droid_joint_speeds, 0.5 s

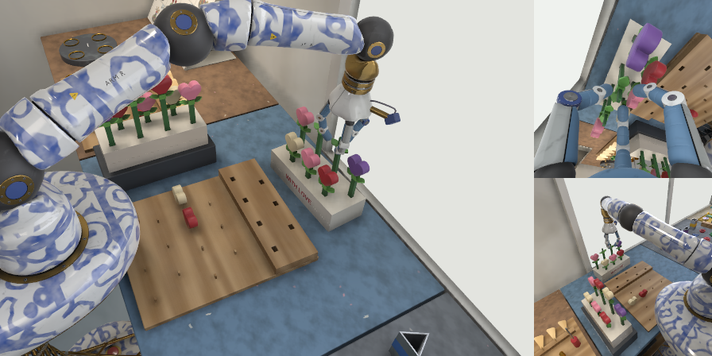R joints -14 68 -58 50 57 85 158, 674 -50 179, -2 10 -99, -99 10 3, 34, tips 0 -26 147, 21 13 146, -21 12 146. Torso joints 588. Base. Camera 129 -568 792, 40 58 -71, 84 -54 4

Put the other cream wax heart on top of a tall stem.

[-0.37, -0.40, 0.01, 0.72, -0.24, -0.16, -0.91, 0.68, 0.000, -0.010, 0.000, 0.009, 0.004, 0.000, -0.011, 0.007, 0.000, 0.000, 0.000, 0.000, 0.000]
